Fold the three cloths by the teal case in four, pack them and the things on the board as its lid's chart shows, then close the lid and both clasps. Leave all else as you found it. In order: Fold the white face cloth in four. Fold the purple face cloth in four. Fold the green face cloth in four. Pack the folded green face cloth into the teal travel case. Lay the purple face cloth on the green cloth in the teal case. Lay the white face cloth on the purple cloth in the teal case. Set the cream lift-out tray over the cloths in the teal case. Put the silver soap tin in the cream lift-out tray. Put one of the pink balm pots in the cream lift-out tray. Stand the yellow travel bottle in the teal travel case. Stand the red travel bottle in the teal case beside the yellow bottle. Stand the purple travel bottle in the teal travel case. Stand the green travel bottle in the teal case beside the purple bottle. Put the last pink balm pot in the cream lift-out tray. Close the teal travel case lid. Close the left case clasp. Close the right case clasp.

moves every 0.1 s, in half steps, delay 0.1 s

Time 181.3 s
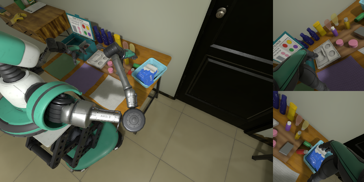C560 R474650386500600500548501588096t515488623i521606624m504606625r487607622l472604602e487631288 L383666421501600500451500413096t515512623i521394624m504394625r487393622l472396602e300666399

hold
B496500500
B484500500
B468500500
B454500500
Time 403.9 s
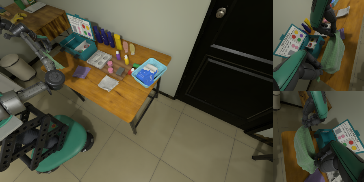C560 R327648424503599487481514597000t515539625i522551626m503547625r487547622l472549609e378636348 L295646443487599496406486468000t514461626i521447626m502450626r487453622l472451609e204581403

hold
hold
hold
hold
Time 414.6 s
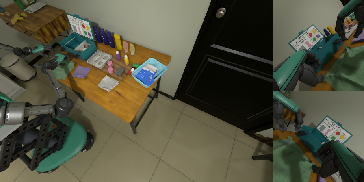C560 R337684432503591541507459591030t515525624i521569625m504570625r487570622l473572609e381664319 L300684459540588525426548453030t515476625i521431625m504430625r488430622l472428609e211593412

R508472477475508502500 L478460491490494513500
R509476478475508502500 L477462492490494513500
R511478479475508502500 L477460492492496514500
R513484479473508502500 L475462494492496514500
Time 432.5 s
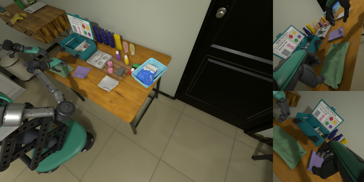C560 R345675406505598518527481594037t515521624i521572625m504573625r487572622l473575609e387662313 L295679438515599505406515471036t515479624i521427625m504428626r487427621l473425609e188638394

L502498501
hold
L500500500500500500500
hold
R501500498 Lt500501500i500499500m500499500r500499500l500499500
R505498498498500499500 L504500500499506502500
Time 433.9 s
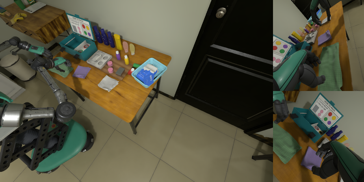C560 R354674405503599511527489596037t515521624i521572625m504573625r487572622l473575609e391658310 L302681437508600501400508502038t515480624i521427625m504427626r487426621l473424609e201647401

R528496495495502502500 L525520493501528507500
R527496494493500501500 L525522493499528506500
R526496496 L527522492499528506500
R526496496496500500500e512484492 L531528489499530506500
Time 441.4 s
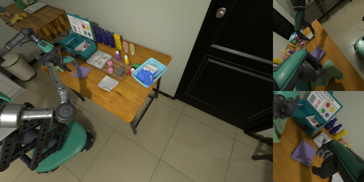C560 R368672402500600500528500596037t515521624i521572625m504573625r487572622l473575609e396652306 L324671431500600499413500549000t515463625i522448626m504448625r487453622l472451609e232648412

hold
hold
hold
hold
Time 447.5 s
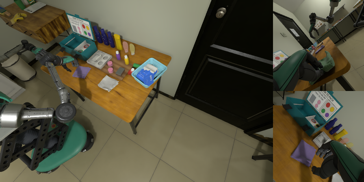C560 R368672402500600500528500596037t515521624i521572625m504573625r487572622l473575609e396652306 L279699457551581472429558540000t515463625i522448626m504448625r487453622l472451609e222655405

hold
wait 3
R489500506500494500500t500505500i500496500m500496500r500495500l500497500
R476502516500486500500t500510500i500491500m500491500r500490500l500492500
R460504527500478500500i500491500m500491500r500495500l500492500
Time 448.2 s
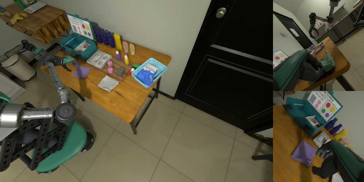C560 R367672403500600500526500596035t515522624i521571625m504572625r487571622l473574609e396653307 L279699457551582472429558540000t515463625i522448626m504448625r487453622l472451609e222655406

R451506534500474500500t500509498i500496499m500498499r500496500l500494500
R446506536500470500500t500501500i500498500m500499500r500497500l500498500
R443508537500470500500t500502500i500497500m500496500r500496500l500496500
R443508537502470501500m500496501
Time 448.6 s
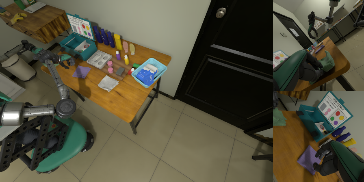C560 R358674409500600499509501600017t515532623i521563625m504565625r487564622l473566610e393654314 L279699457551582472429558540000t515463625i522448626m504448625r487453622l472451609e222655406

R444510535502470501500t500504499m500499499
R446510536503468499500t501516495i499492497m500497498
R444510535501468498500t500501500i500499500m500499500
R444512535500470500500t501507498i500496499m500496500
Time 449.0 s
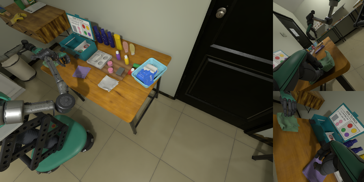C560 R346676417500600500486500599008t515537623i521559625m504561624r487561622l473563610e388655322 L279699457551582472429558540000t515463625i522448626m504448625r487453622l472451609e222655406

R444512535500470500500t501511496i500494498m500495499
R444514535500470500500t499494502i500503501m500501501
R444514535502470501500
R442516534502470501500
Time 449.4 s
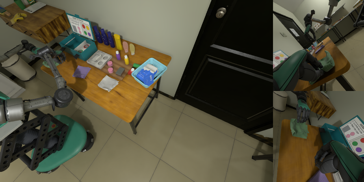C560 R335678424501600499465501594000t516544621i521556624m504557624r487561622l473563610e382655331 L279699457551582472429558540000t515463625i522448626m504448625r487453622l472451609e222655405

R442516534502470501500t500496501m500501500
R444518535500470500500
R445520533500470500500
R453514528502476501500
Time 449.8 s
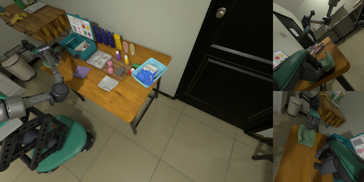C560 R323682431501600499445501583012t515534624i521560625m504560625r487561622l473563610e375654340 L279699457551582472429558540000t515463625i522448626m504448625r487453622l472451609e222655406

R466512518502484501500
R483506510500492500500
hold
hold
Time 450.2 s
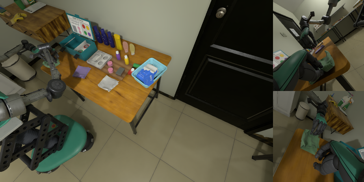C560 R315685436501600500434501575012t515534624i521560625m504560625r487561622l473563610e368653345 L279699457551582472429558540000t515463625i522448626m504448625r487453622l472451609e222655406

hold
hold
R491504507500496500500
R479510515498494499500
R466520523499490497500
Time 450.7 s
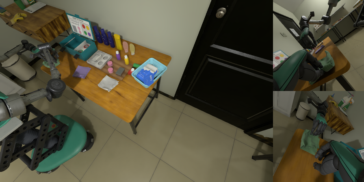C560 R314686437500600499433501574012t515534624i521560625m504560625r487561622l473563610e366652347 L279699457551582472429558540000t515463625i522448626m504448625r487453622l472451609e222655405

R462528527497488497500
R463536526497486497500e457482530
R469538522497486497500e464478528
R475544518499488497500e471480522
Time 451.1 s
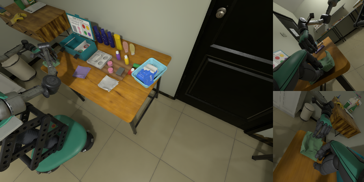C560 R307691441502600497428504569012t515534624i521560625m504560625r487561622l473563610e359650352 L279699457551582472429558540000t515463625i522448626m504448625r487453622l472451609e222655405

R481546514499490497500e472484519
R487540510499494497500e481486514
R493530506501496498500e489488511
R497518503500498500500e496494505
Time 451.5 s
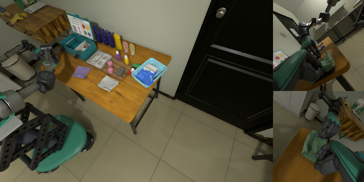C560 R303700444505600496423506563012t515534624i521560625m504560625r487561622l473563610e354646356 L279699457551582472429558540000t515463625i522448626m504448625r487453622l472451609e222655406

Re499496502
hold
hold
hold
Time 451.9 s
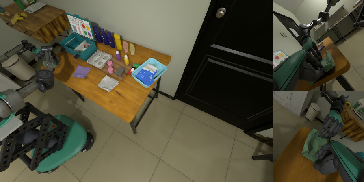C560 R303702445505600496422506563012t515534624i521560625m504560625r487561622l473563610e353645357 L279699457551582472429558540000t515463625i522448626m504448625r487453622l472451609e222655405

R501500498
R504504495
R505508493
R504506495
R501502498
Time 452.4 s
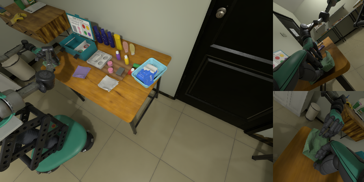C560 R304703444505600496422506563012t515534624i521560625m504560625r487561622l473563610e354646356 L279699457551582472429558540000t515463625i522448626m504448625r487453622l472451609e222655405

hold
R500502500
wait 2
R502502501
R501502507
R503502514
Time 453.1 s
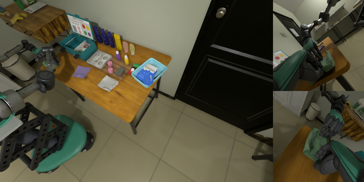C560 R304703444505600496422506563011t515534624i521560625m504560625r487561622l473563610e354646356 L279699457551582472429558540000t515463625i522448626m504448625r487453622l472451609e222655405

R503500519
R503500519
R503502519i501502501
R501500518
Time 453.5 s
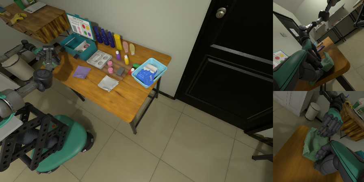C560 R304703447505600496422506563011t515534624i521559625m504560625r487561622l473563610e350644358 L279699457551582472429558540000t515463625i522448626m504448625r487453622l472451609e222655405

R501500518
R502502516i500503501
hold
hold
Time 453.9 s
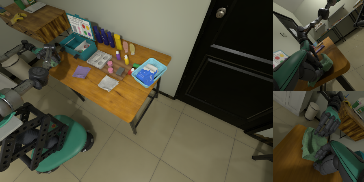C560 R304703451505600496422506563011t515534624i522559625m504560625r487561622l473563610e344641360 L279699457551582472429558540000t515463625i522448626m504448625r487453622l472451609e222655405

Ri500503501
hold
R500496500i499503500
R501480498
R503464499501504498500e525482502
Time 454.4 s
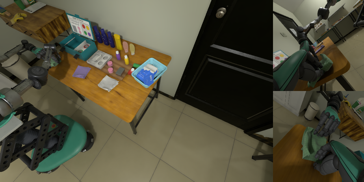C560 R305703451505600496422506563012t515534624i521561626m504560625r487561622l473563610e345641361 L279699457551582472429558540000t515463625i522448626m504448625r487453622l472451609e222655405

R505456498501512498500i500499500e541476500
R506458496502520501500e552476496
R505468493501526503500e555480493
R505470493503530503500e551476493
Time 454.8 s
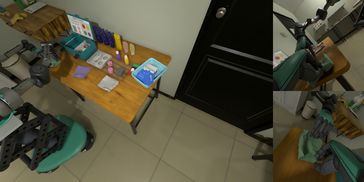C560 R305696451505600496427507569012t515534624i521561626m504560625r487561622l473563610e352637360 L279699457551582472429558540000t515463625i522448626m504448625r487453622l472451609e222655406

R506476492503532503500e543484490
R506476492503532503500e535494489
R506482492503532503500e529500488
R506484492504532502500
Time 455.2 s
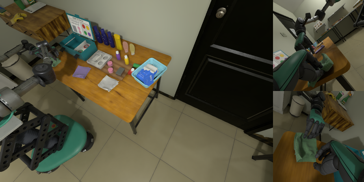C560 R307690449503600498444504583012t515534624i521561626m504560625r487561622l473563610e361634358 L279699457551582472429558540000t515463625i522448626m504448625r487453622l472451609e222655406

R507488490504534502500
R505492489501532503500
R506494492501524503500
R505496493502516501500
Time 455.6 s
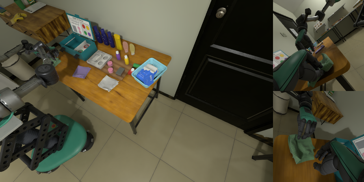C560 R308688448501600499465501594012t515534624i521561626m504560625r487561622l473563610e366633356 L279699457551582472429558540000t515463625i522448626m504448625r487453622l472451609e222655406

hold
R499500497500504500500
hold
hold
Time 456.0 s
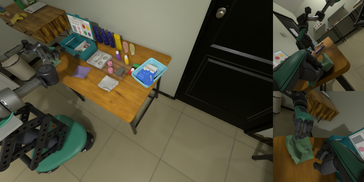C560 R309687447501600500473500596012t515534624i521561626m504560625r487561622l473563610e367633356 L279699457551582472429558540000t515463625i522448626m504448625r487453622l472451609e222655406

R493500506498504499500
R488500512498512499500
R479502519498520499500
R475506522498526499500
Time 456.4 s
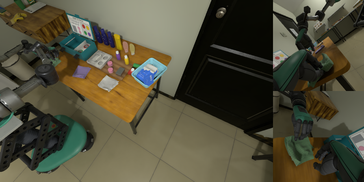C560 R307688448501600499477501597012t515534624i521561626m504560625r487561622l473563610e365633357 L279699457551582472429558540000t515463625i522448626m504448625r487453622l472451609e222655405

R474510520497528501500
R476512516497530501500
R479516515498530499500
R480520511498530499500
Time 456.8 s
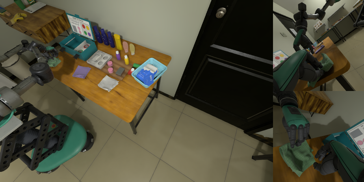C560 R302689452500600497496503600012t515534624i521561626m504560625r487561622l473563610e355633361 L279699457551582472429558540000t515463625i522448626m504448625r487453622l472451609e222655405

R482532507498528499500
R485542505498526499500e452506506
R488546502497520501500
R494540499497514501500
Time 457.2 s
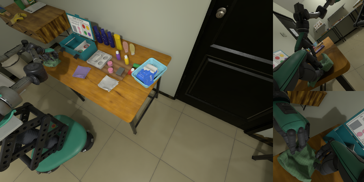C560 R298697454500600495519505598012t515534624i521561626m504560625r487561622l473563610e342635363 L279699457551582472429558540000t515463625i522448626m504448625r487453622l472451609e222655405

R496524498500508500500
hold
R499500497
hold
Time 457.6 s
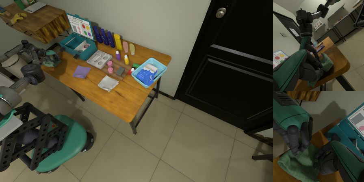C560 R297701454499600495523505597012t515534624i521561626m504560625r487561622l473563610e340636362 L279699457551582472429558540000t515463625i522448626m504448625r487453622l472451609e222655406

hold
hold
R499500502
R499506502
R497508503499502502500
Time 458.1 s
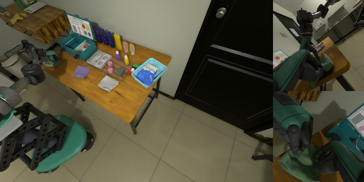C560 R297702454499600495523505597012t515534624i521561626m504560625r487561622l473563610e340637362 L279699457551582472429558540000t515463625i522448626m504448625r487453622l472451609e222655406

R497508501
hold
Ri501500500
hold
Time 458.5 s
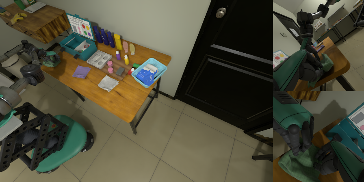C560 R297703454498600495524506597012t515534624i521560625m504560625r487561622l473563610e338637362 L279699457551582472429558540000t515463625i522448626m504448625r487453622l472451609e222655406

hold
R500502500
R501502498t500494500i500506500m500505500r500505500l500505500
R500502496t500488500i500513500m500511500r501509500l500511500
R499502493t500480499i500521499m500514500r501511500l500514500
R499500493t501475499i499527499m500520500r500514500l500515500
R501500494t500479500i499530498m500522500r500518500l500518499
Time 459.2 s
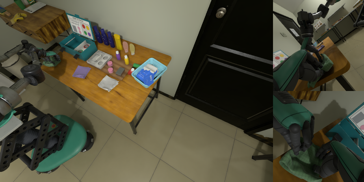C560 R297703453498600495524506597032t515523624i521570625m504570625r488569622l472573610e339637362 L279699457551582472429558540000t515463625i522448626m504448625r487453622l472451609e222655406

R501502494t500482500i499531496m500527498r500516500l500516498
R501502494i500525495m500524497r500516500l500512497
R499502493t500495500i500516497m500518498r500510499l500506498
R499500493t500499500i501498502m500510499
